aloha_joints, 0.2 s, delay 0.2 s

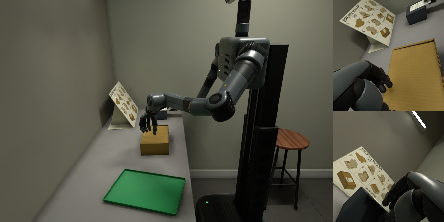R joints -17 66 -47 78 -96 -67 165, 398 -459 899, 79 -23 -56, 57 -4 82, 15, tips 17 30 124, 25 60 125, 6 63 125, -14 63 121. L joints 37 44 -58 104 53 -54 5, 534 54 954, -7 6 -100, -56 82 9, 47, tips 16 -15 124, 26 -78 125, 6 -78 125, -15 -79 121. Torso joints 816. Base. Camera 490 1115 1462, -4 -94 -35, -100 5 -2
[0.651, 0.771, -1.019, 1.809, 0.933, -0.935, 0.080, 0.48, 0.016, -0.015, 0.124, 0.026, -0.078, 0.125, 0.006, -0.078, 0.125, -0.015, -0.079, 0.121, -0.292, 1.149, -0.812, 1.363, -1.677, -1.169, 2.877, 0.15, 0.017, 0.030, 0.124, 0.025, 0.060, 0.125, 0.006, 0.063, 0.125, -0.014, 0.063, 0.121, 0.816, 0.000, 0.000, 0.000]

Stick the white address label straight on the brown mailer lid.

[0.609, 0.784, -1.012, 1.855, 0.859, -0.963, 0.204, 0.48, 0.016, -0.015, 0.124, 0.026, -0.079, 0.125, 0.006, -0.078, 0.125, -0.015, -0.079, 0.121, -0.291, 1.148, -0.812, 1.362, -1.677, -1.168, 2.878, 0.00, 0.017, 0.038, 0.124, 0.024, 0.055, 0.124, 0.006, 0.054, 0.125, -0.013, 0.053, 0.121, 0.816, 0.000, 0.000, 0.000]
